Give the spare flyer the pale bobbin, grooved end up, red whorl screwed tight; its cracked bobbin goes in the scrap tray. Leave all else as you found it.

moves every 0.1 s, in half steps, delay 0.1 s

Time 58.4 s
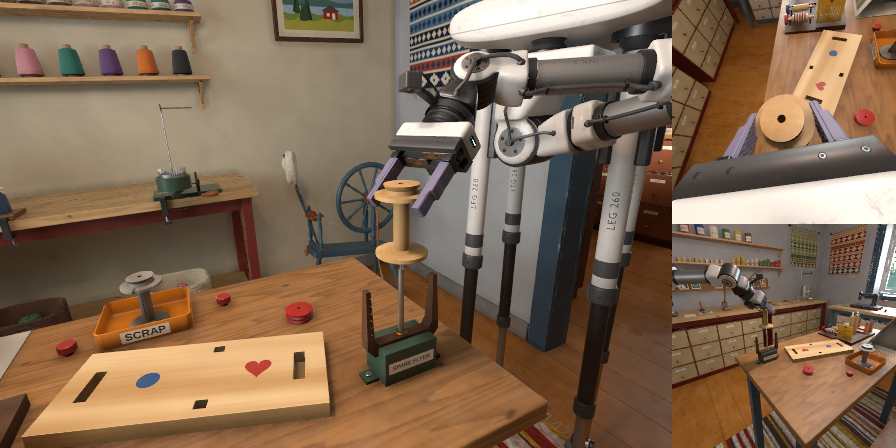C517 R516530365442566452437500577069e638496371

R500506498
R500510498
R500510500e502496502
R500510500e502496502
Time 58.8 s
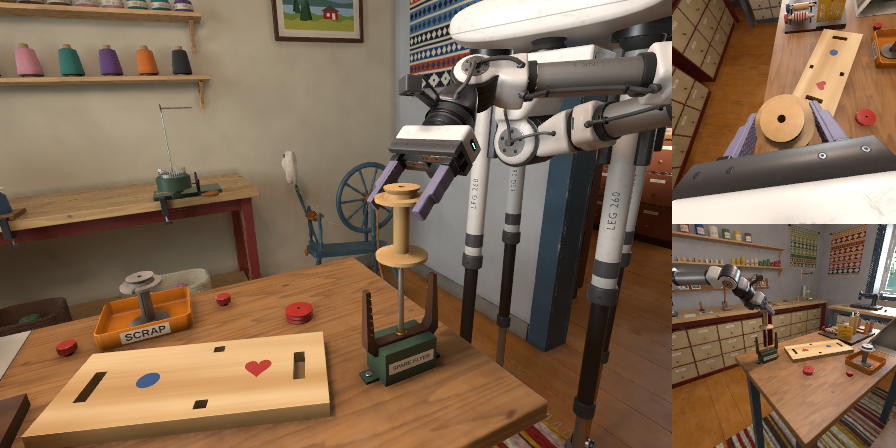C517 R516532364441566453437499577069e639497371

R500510500e500500500
R500510500e500506498
R500510500
R500510500
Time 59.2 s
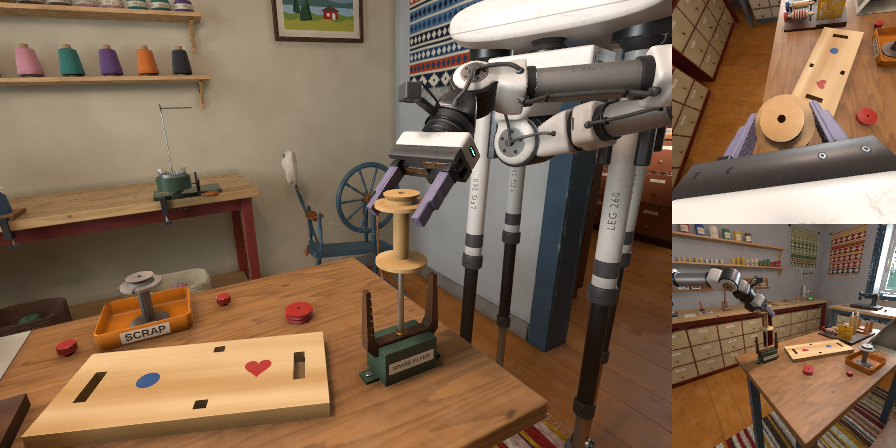C517 R516534364441566453437500577069e639497371

R500510500
R500510500
R500510500
R500508500
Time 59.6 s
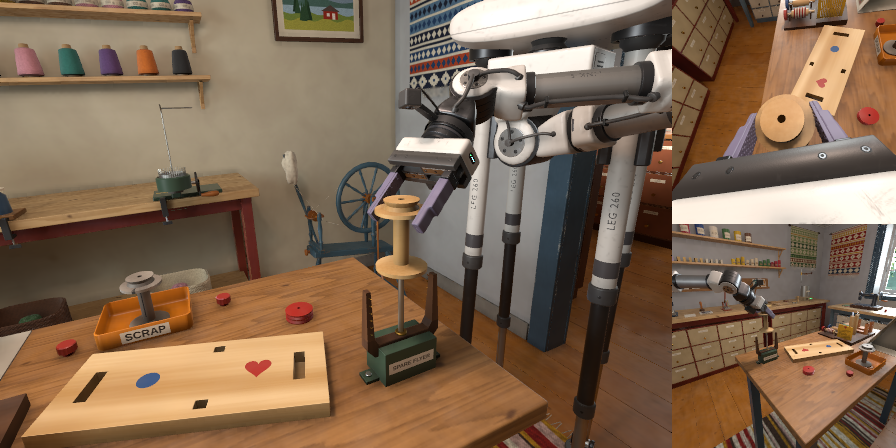C517 R516536364442566452437500577069e638498371

hold
hold
hold
R500518500
R500536500
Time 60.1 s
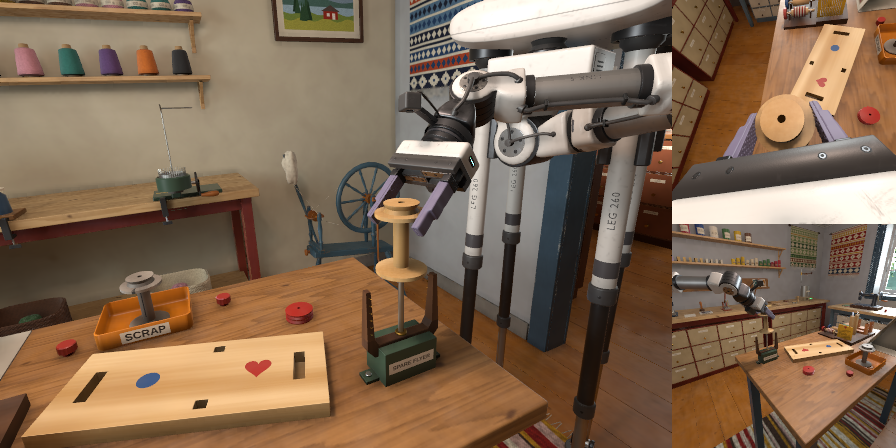C517 R516537364442566452437500577069e638499370

R500556500
R500564500
R500570502
R500568502
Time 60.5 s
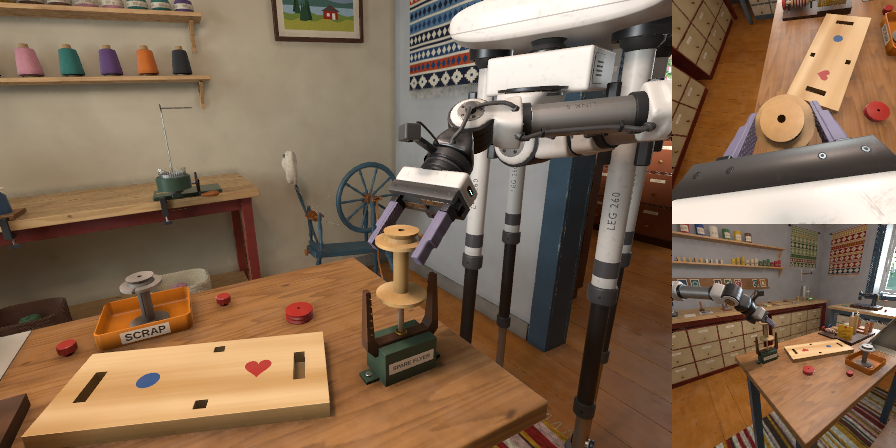C517 R516548364442566452437500577069e638504369

R500558502
R502544500e498522498
R502530500
R502522500
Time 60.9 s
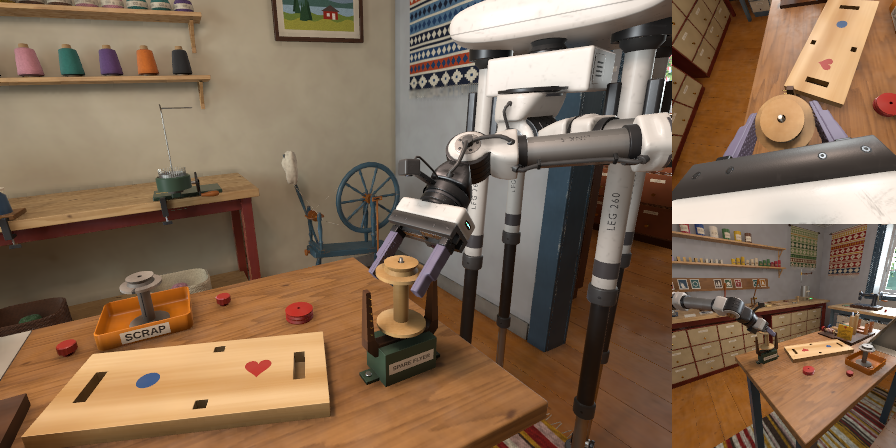C517 R516559364442566453437500577069e637512368

R500512500
hold
hold
R500502500500500500519
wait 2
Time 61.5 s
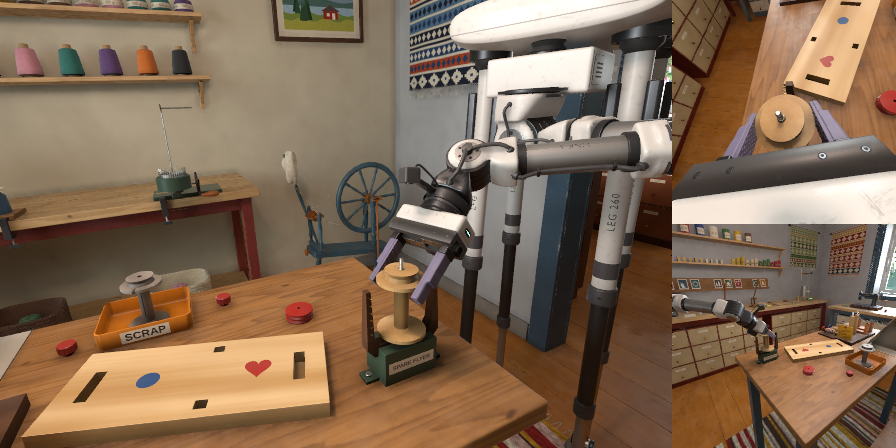C517 R516561364441565452437500577069e637514368

hold
hold
hold
R500498500
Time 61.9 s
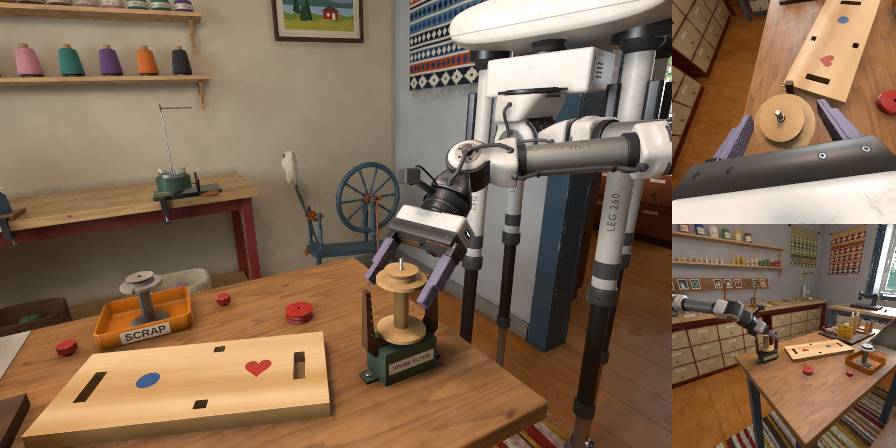C517 R516561365441566452437500577088e637514368

hold
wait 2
R500480500
R500458500502500498500
R498434502504498496500
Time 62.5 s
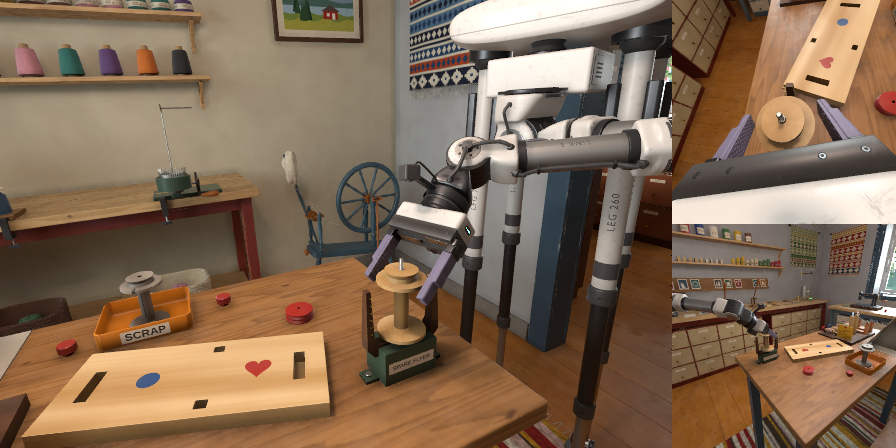C517 R516559364441566452437500577088e637513368

R492424508508496494500e480436501
R477428521513494489500e454430494
R462444536515492487497e425434488
R441470555519490483500
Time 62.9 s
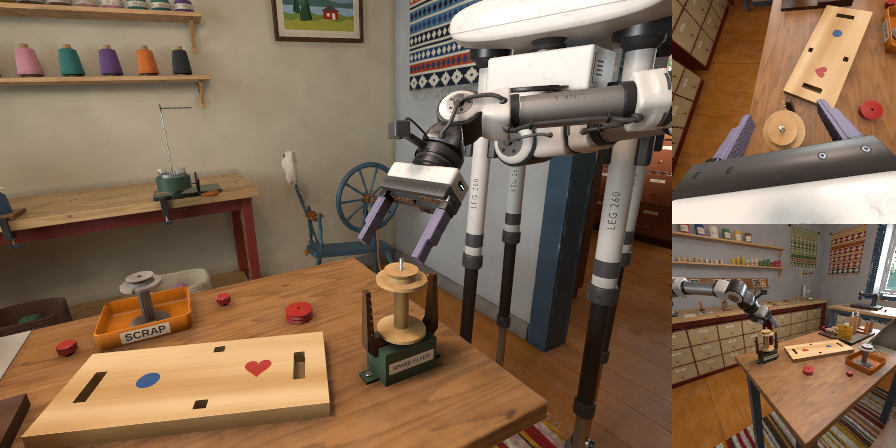C517 R513545367447572455434498575088e633501368

R427492568523488481500
R422518574527488479500
R422536574527486477494
R425550572529486475500
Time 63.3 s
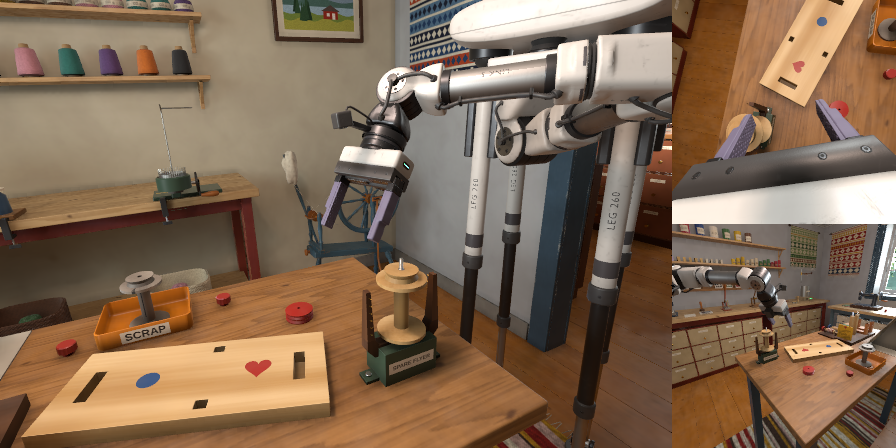C517 R499545381461585465428496569079e608493364

R429560572529486475500
R435570567529486477500
R439576563529486477500
R445584557527486479500
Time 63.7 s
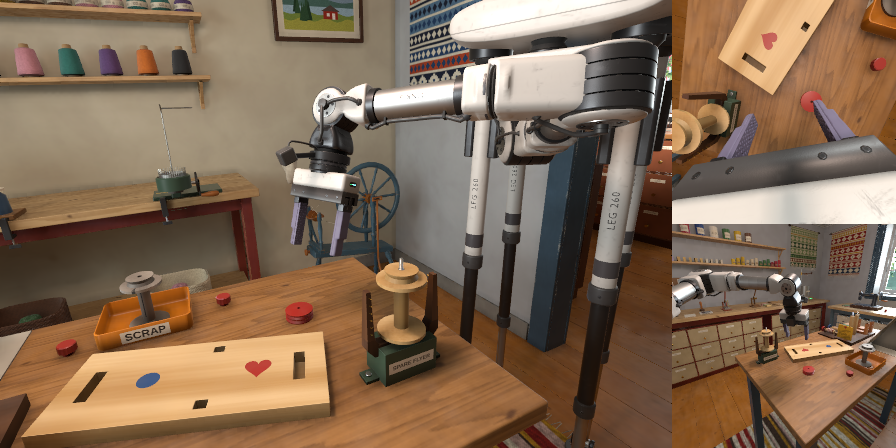C517 R484559396482597482420496559079e575499366

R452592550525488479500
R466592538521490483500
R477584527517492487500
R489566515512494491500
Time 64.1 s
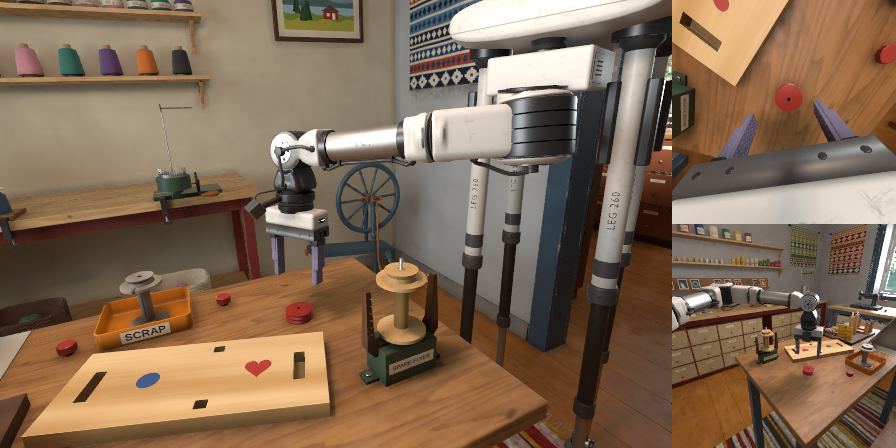C517 R476577405496600497415499553079e561511370

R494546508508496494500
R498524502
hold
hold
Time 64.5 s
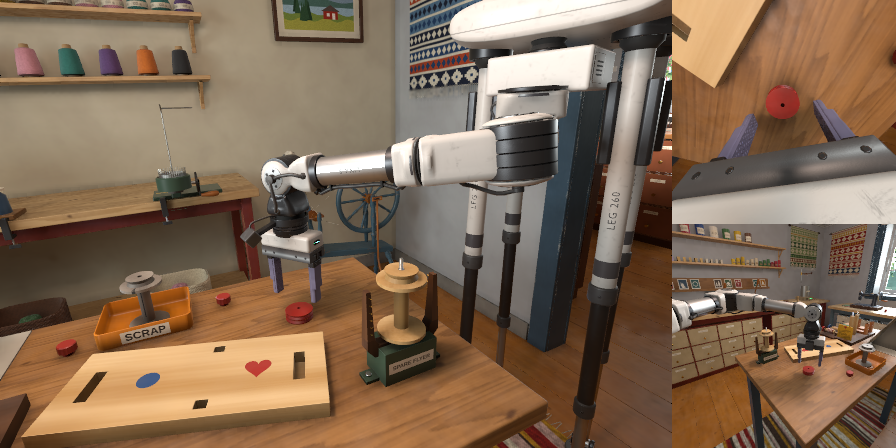C517 R475584406499600500414500551079e559515371

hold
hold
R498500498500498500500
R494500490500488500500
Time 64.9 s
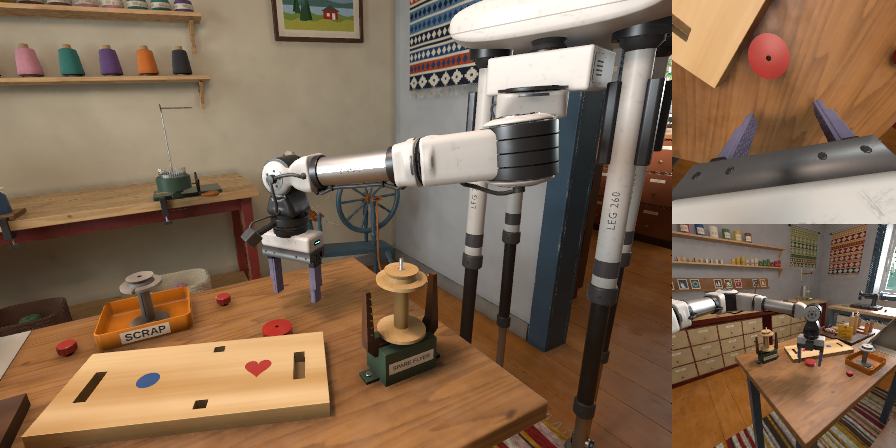C517 R475583406499600500414499551079e559515371

R489500479500474500500
R484500467500458500500
R480502461500446500500
R478502459500442500500
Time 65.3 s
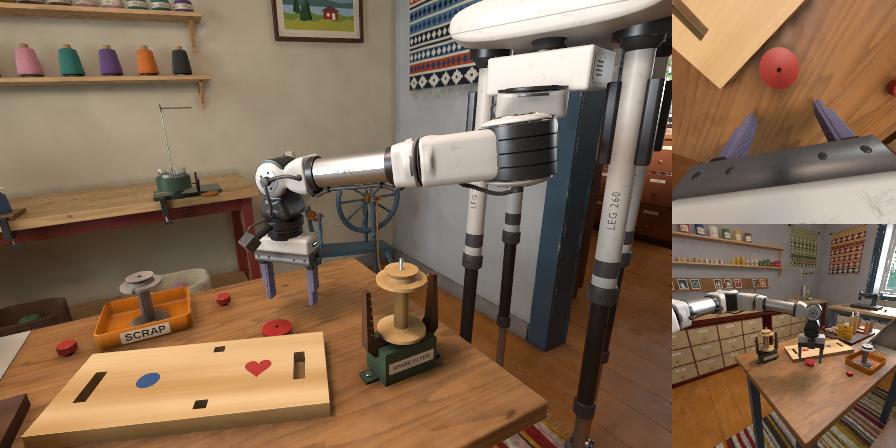C517 R472584400499600500404499527079e558515371

R480502461500446500500
R484500467500458500500
R487500477500472500500
R491500488500486500500
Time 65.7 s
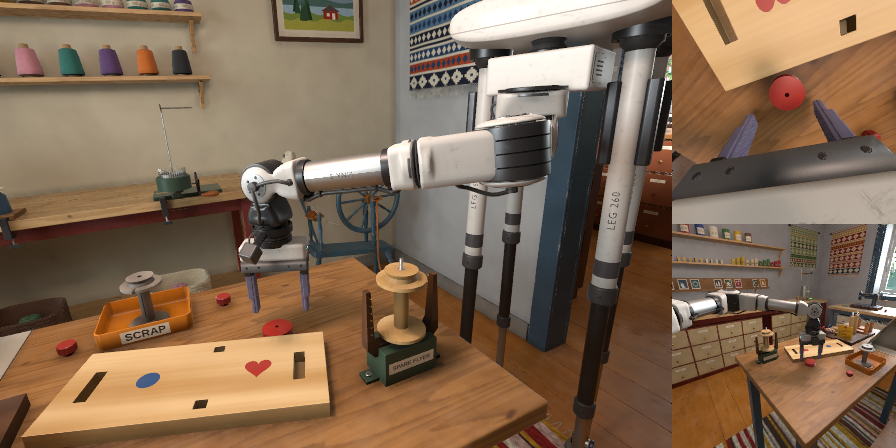C517 R469584394500600500400500498079e557515372

hold
hold
hold
R496500490500498502500
R493500482
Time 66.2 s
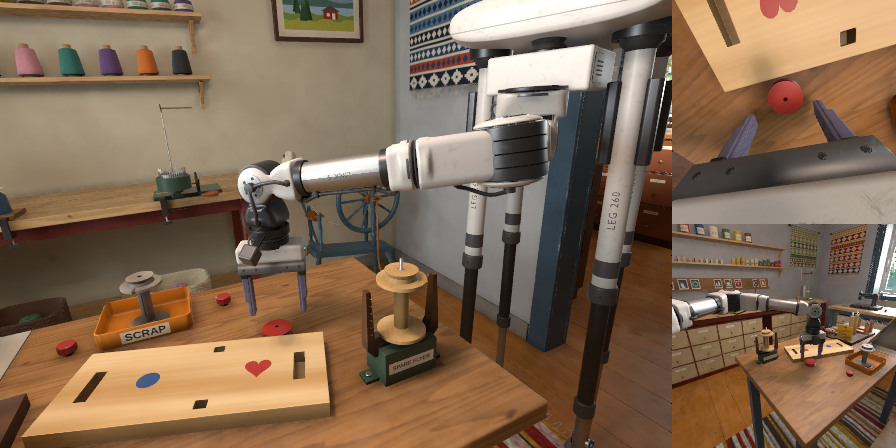C517 R468584393500600500400500494079e556515372

R493500484500498500500
hold
hold
hold
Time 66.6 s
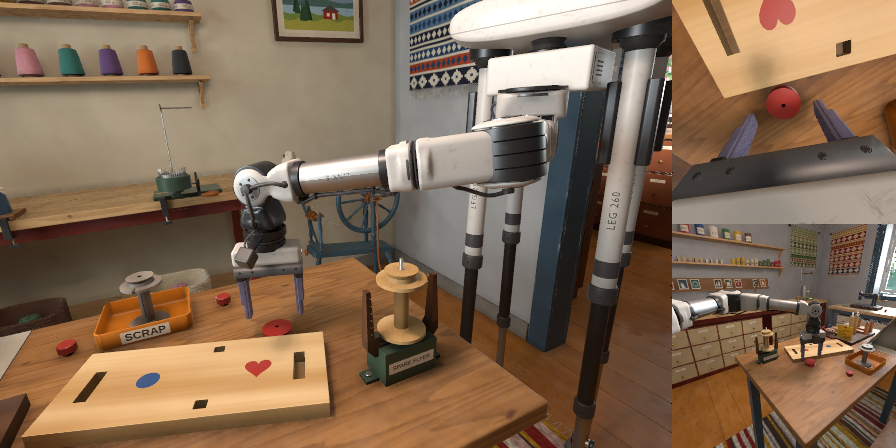C517 R467584390499600500400499493079e556515372

R502512500500500500491
R502526500
R500538500
R500540498
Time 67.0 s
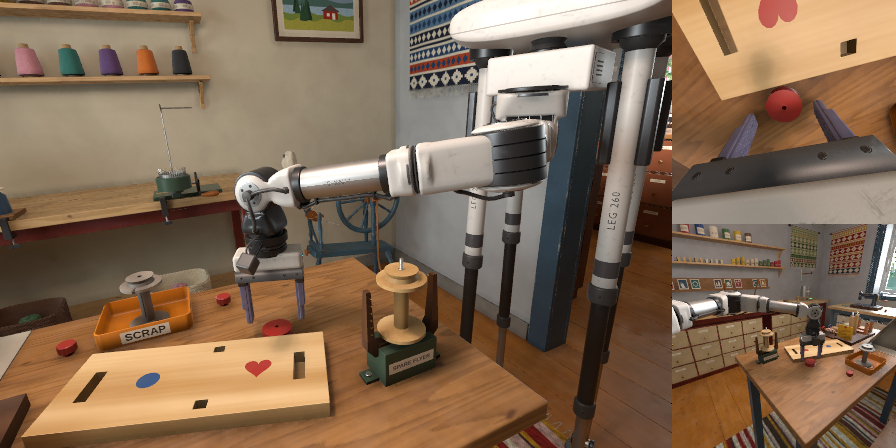C517 R467587390499600500400499493078e556517372

R500536498
R500528500
R500516500
hold
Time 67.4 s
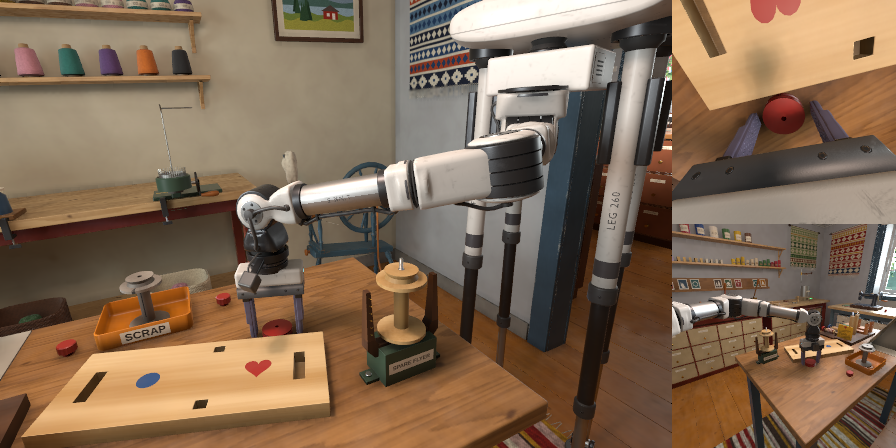C517 R467594390499600500400499493070e556520373

hold
R500500500500500500473
hold
hold
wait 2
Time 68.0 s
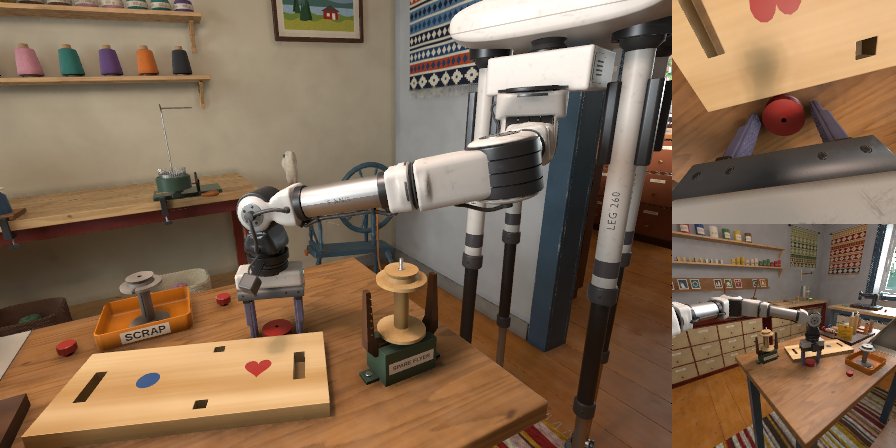C517 R467594390499600500400499493068e555521373

hold
hold
hold
R500480500
R502456500
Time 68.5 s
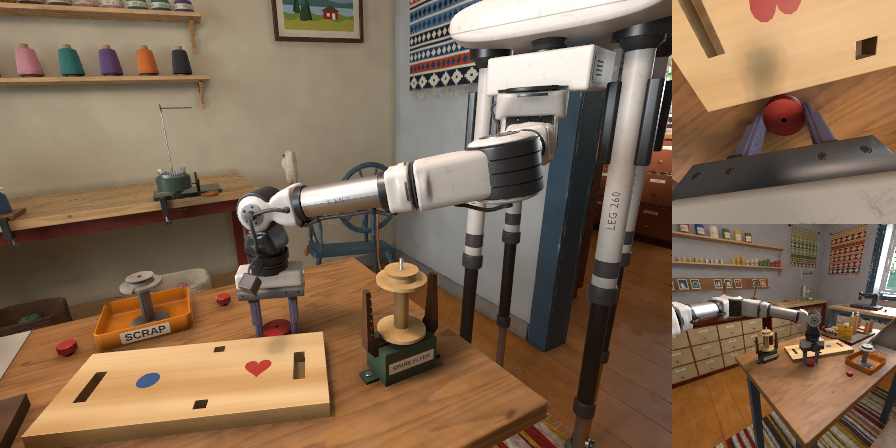C517 R467593390499600500400499493051e556520373

R508434496500494500500
R518424493500488500500
R535416484500478500500e539460482
R555412475500470500500e559458475
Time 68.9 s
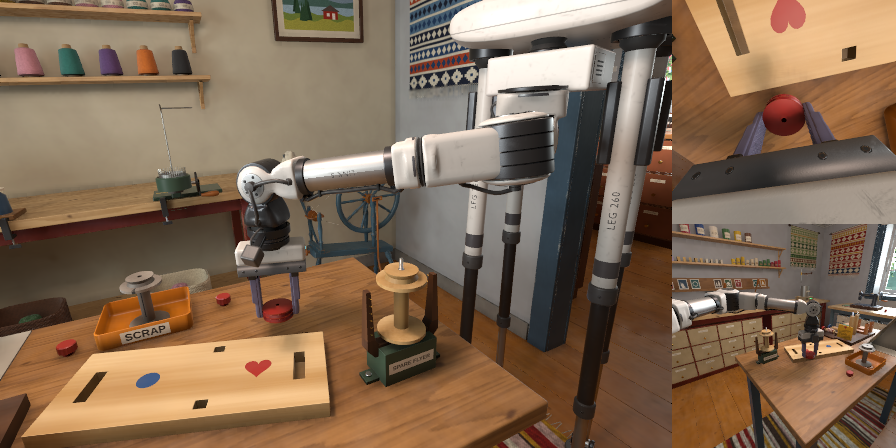C517 R471578389499600500401499485051e560512370

R569412469500464500500
R574414466500462500500
R578420466500460498500
R582424464502458498500
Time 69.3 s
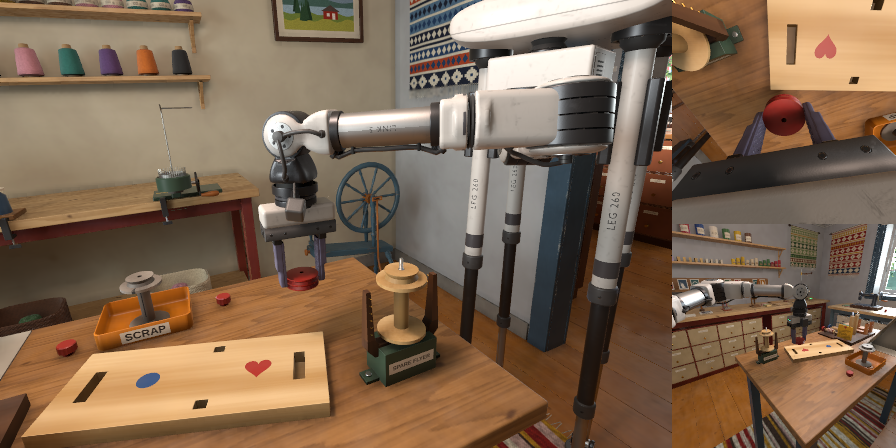C517 R483563383498600500407498463051e571505366

R584428464502458498500
R588430462500458500500
R590436460500460500500
R590444460500464498500
